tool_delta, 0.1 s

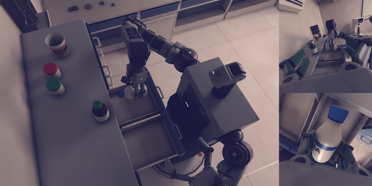R -15 833 414, -6 96 -27, -52 20 83, 60. L 142 648 114, -52 7 85, 85 -2 52, 112. Camera 2255, 1 90 44, 100 -1 0

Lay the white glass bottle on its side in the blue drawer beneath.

R493500518497483508487 L500500500500500500500
